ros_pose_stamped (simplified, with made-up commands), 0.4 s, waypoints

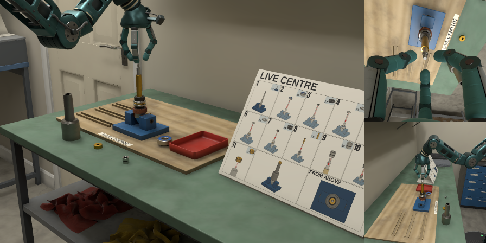R 634 35 258, 0 0 -100, -89 45 0, 33, tips 0 -25 153, 22 12 152, -21 12 152. Camera -484 -966 552, 76 56 -32, 59 -80 -1
pose: {position: {x: 0.6335, y: 0.0347, z: 0.2580}, orientation: {x: 0.526, y: -0.850, z: 0.001, w: 0.001}}
gripper: {position: 0.0331}
thumb: {thumb_x: 0.0000, thumb_y: -0.0250, thumb_z: 0.1526}
index: {index_x: 0.0216, index_y: 0.0125, index_z: 0.1525}
middle: {middle_x: -0.0213, middle_y: 0.0123, middle_z: 0.1523}

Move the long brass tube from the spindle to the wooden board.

pose: {position: {x: 0.6339, y: 0.0347, z: 0.1910}, orientation: {x: 0.526, y: -0.850, z: 0.001, w: 0.000}}
gripper: {position: 0.0324}
thumb: {thumb_x: 0.0000, thumb_y: -0.0240, thumb_z: 0.1525}
index: {index_x: 0.0206, index_y: 0.0125, index_z: 0.1525}
middle: {middle_x: -0.0222, middle_y: 0.0128, middle_z: 0.1523}
